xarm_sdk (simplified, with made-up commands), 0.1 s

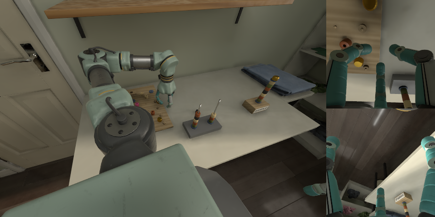R 451 -34 227, 0 0 -100, 0 100 0, 142, tips 0 -82 147, 71 41 147, -71 41 147. L 265 539 72, 0 0 -100, 88 48 0, 36, tips 0 26 147, 23 -13 147, -23 -13 146. Base. Head 67 46. Camera 55 77 550, 27 64 -72, 92 -38 0
right.set_servo_cartesian([451.0, -33.9, 226.7, -179.9, -0.1, -180.0])
right.set_gripper_position(850)
right.move_thumb(0.0, -81.8, 146.7)
right.move_index(70.7, 40.8, 146.7)
right.move_middle(-70.7, 40.8, 146.7)
left.set_servo_cartesian([265.2, 539.3, 72.3, -179.8, 0.0, 118.8])
left.set_gripper_position(218)
left.move_thumb(0.0, 26.0, 147.0)
left.move_index(23.1, -13.1, 146.7)
left.move_middle(-22.5, -13.1, 146.4)
base.move(0.0, 0.0, 0.0)
head.move(67.4, 45.8)

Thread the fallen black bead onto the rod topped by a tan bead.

right.set_servo_cartesian([450.9, -34.0, 226.7, -180.0, -0.1, -180.0])
left.set_servo_cartesian([341.3, 524.7, 74.0, -179.7, 0.0, 110.3])
left.set_gripper_position(216)
left.move_thumb(0.0, 26.1, 147.0)
left.move_index(23.2, -13.2, 146.7)
left.move_middle(-22.7, -13.1, 146.3)
base.move(0.0, 0.1, 0.0)
head.move(67.3, 45.8)
